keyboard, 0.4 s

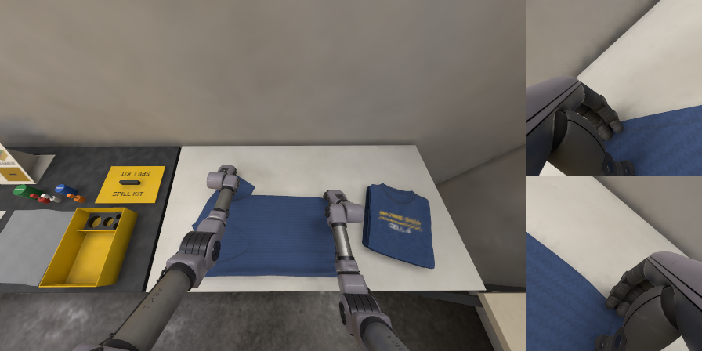R 329 869 285, 0 100 0, 0 0 100, 31, tips 15 24 125, 22 69 125, 5 69 125, -13 69 122, -33 70 109. L -170 870 422, 0 100 1, -13 1 -99, 33, tips 15 -23 124, 23 -70 125, 5 -71 125, -13 -71 122, -33 -72 110. Base. Head 0 63. Camera 886, 0 89 45, 100 0 0

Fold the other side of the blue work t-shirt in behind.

R> s3 x17 thumb 0 5 -1 index 0 -6 0 middle 0 -6 0 ring 0 -6 0 little 1 -6 0 L> s5 x14 thumb 0 -4 0 index 0 6 0 middle 0 5 0 ring 0 6 0 little 1 7 0
